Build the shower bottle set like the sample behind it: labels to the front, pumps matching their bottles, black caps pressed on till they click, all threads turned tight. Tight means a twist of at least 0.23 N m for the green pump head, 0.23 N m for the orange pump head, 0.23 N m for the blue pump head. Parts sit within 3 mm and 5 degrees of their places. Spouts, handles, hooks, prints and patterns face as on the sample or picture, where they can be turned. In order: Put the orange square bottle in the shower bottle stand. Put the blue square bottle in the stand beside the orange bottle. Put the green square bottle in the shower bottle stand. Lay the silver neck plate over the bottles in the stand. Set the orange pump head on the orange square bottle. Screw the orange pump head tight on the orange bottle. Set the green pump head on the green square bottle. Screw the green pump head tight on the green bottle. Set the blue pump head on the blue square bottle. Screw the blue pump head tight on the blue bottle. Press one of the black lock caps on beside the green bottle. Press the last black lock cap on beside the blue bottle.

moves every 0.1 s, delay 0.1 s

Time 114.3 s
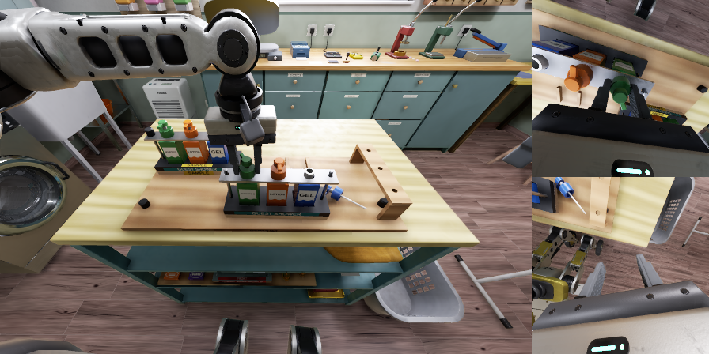C546 R592541300500600501590500544056e626518245 L489565318500600500401500516033e418513305 E505546

L500501500500552501500e500504501
L500501501500552500500
L500502501500552500500
L500502500500552500500
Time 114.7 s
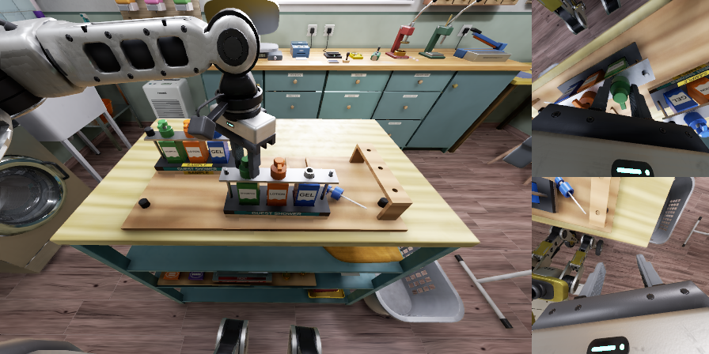C546 R592541300500600501590500544056e626518245 L489565318501600499441501581033e418516306 E505546

L500502500501553500500
L500502500501553500500e502503501
L500502501501552500500
L500502501501552500500
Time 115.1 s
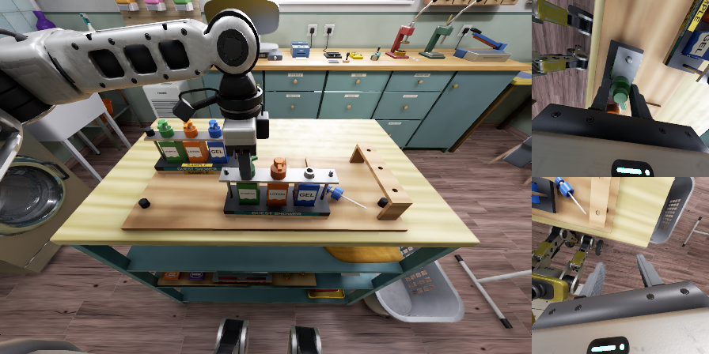C546 R592541300500600501590500544056e626518245 L489565318500600499517501599033e418518306 E505546

L500502501501552500500
L500502501501552500500e501505501
L500502501501553500500
L500503501501553500500
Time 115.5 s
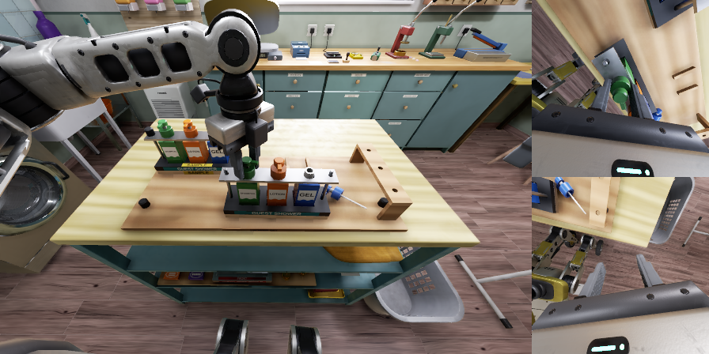C546 R592541300500600501590500544056e626518245 L489565318500600499582501557033e419521307 E505546

L500503501501552499500e499504500
L500503501500552499500
L500503500500552499500
L500503500500550499500
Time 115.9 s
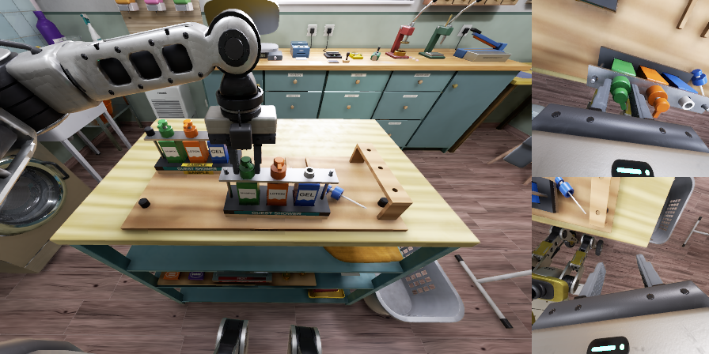C546 R592541300500600501590500544056e626518245 L489565318499600500598501483033e419522307 E505546

L500503500500536499500
L500503500500519499500
L500503501500508499500e497499499
L500503500500504499500
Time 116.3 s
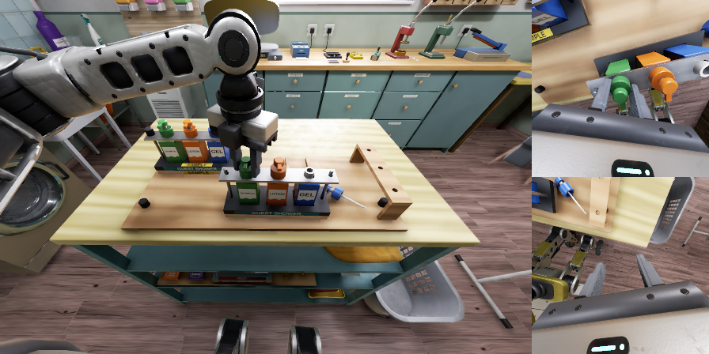C546 R592541300500600501590500544056e626518245 L489565318499600500587501451033e419523308 E505546

hold
hold
L500502500
L500500500500502499523
hold
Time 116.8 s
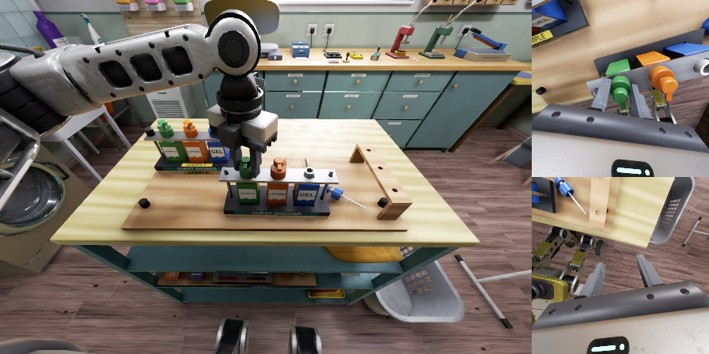C546 R592541300500600501590500544056e626518245 L489565318499600500586501450045e419523307 E505546

hold
hold
L501500500500500500500
hold
hold
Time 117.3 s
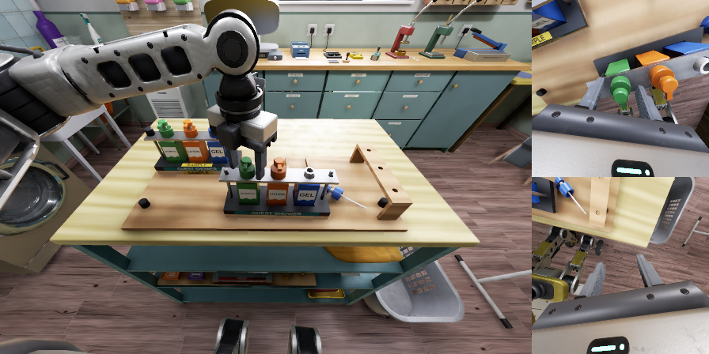C546 R592541300500600501590500544056e626518245 L489565318500600500586500449056e419523307 E505546

hold
R490508505498498502488 L498481500500499500500
R480516510497495503500 L494464500500498500500e497475495
R472523515496493504500 L482462500500493500500e485470489
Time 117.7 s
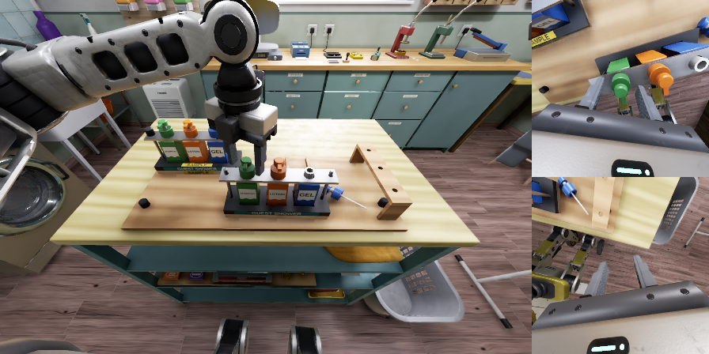C546 R588544302498600498588503547044e625518248 L488558318500600500587500450056e419518306 E505546

R467526517495491505500 L468469499500486500500e473473482
R465528518495490506500 L459480498500483500500e466481478
R465528518495491506500 L457490497500482500500e464492477
R465528518495491506500 L457494497500481500500e465500477
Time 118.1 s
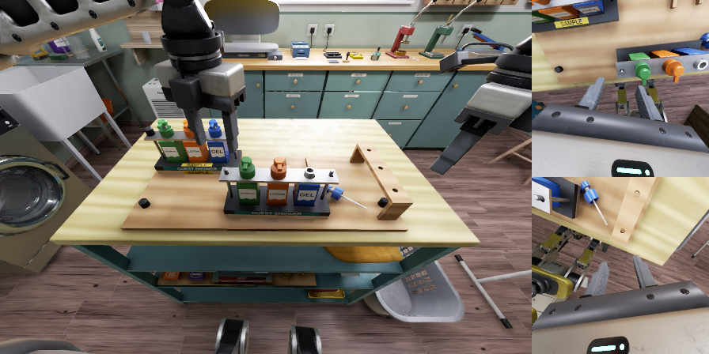C546 R573556310490599489580514558044e621519260 L472548317500600501596500472056e405510297 E505546

R465528518495491505500 L456494498499481500500e467504476
R465528518495491505500 L456494498499482500500e469505475
R466528518495491506500 L456494498500482501500
R467527517495491506500 L456494498500482501500
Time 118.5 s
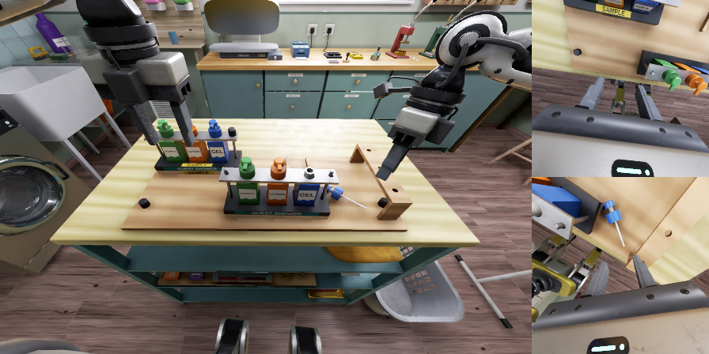C546 R560567317485597480571524566044e615521271 L455546317501600500600499496056e394511289 E505546

R468525516496492505500 L456494498500482500500
R475520513497494504500 L456494498500481500500
R483514509498496503500 L457494498500481501500
R491507505499497502500 L458494498500482501500
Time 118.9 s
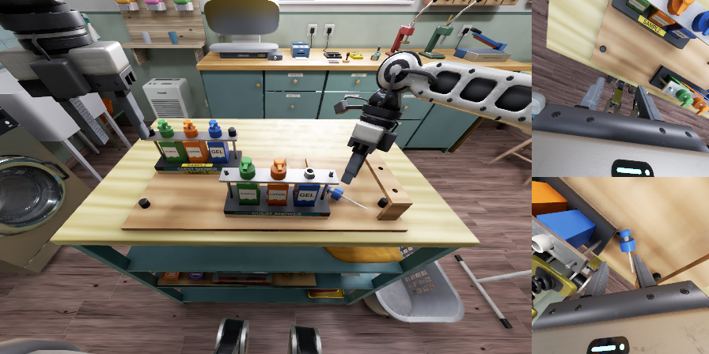C546 R548577323481594472562533571044e605526283 L436543316501600500597499525056e383515277 E505546

L459495498500483500500
R499500500 L467496498500486500500
L477496498500491501500e494499486
L489498499500496501500
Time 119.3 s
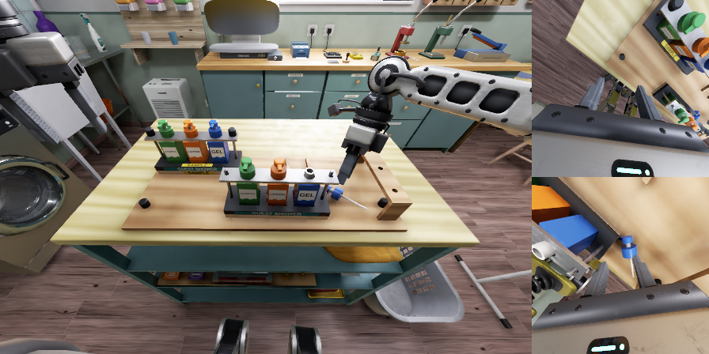C546 R546578324481594471560534572044e603527285 L420541315500600500588499547056e377519268 E505546

L497500500500498500500
hold
hold
R500507500500501500500
